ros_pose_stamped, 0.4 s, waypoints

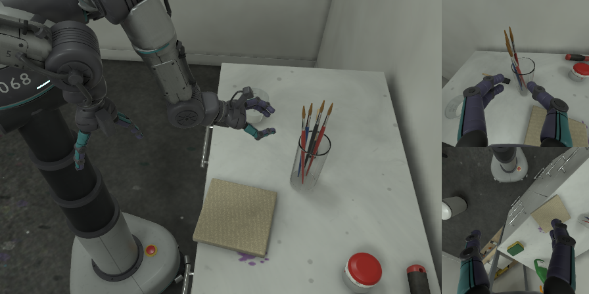R 272 47 1153, 0 0 -100, 0 100 0, 83, tips 0 -50 96, 8 49 97, -8 49 97. L 346 324 1075, 44 78 -44, 81 -56 -19, 28, tips 0 20 96, 8 -19 96, -8 -19 96. Camera 648 -45 1607, -47 39 -79, 64 77 0
right_pose: {position: {x: 0.2717, y: 0.0473, z: 1.1530}, orientation: {x: -0.001, y: 1.000, z: 0.000, w: 0.000}}
right_gripper: {position: 0.0832}
right_thumb: {thumb_x: 0.0000, thumb_y: -0.0498, thumb_z: 0.0961}
right_index: {index_x: 0.0076, index_y: 0.0490, index_z: 0.0969}
right_middle: {middle_x: -0.0076, middle_y: 0.0490, middle_z: 0.0969}
left_pose: {position: {x: 0.3461, y: 0.3241, z: 1.0749}, orientation: {x: -0.775, y: -0.349, z: -0.423, w: 0.315}}
left_gripper: {position: 0.0281}
left_thumb: {thumb_x: 0.0000, thumb_y: 0.0202, thumb_z: 0.0956}
left_index: {index_x: 0.0076, index_y: -0.0192, index_z: 0.0965}
left_middle: {middle_x: -0.0076, middle_y: -0.0192, middle_z: 0.0965}

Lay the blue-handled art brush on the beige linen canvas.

right_pose: {position: {x: 0.2717, y: 0.0474, z: 1.1530}, orientation: {x: -0.001, y: 1.000, z: 0.000, w: 0.000}}
left_pose: {position: {x: 0.3649, y: 0.3271, z: 1.0639}, orientation: {x: -0.622, y: -0.431, z: -0.523, w: 0.392}}
left_gripper: {position: 0.0283}
left_thumb: {thumb_x: 0.0000, thumb_y: 0.0203, thumb_z: 0.0956}
left_index: {index_x: 0.0076, index_y: -0.0195, index_z: 0.0963}
left_middle: {middle_x: -0.0076, middle_y: -0.0194, middle_z: 0.0963}
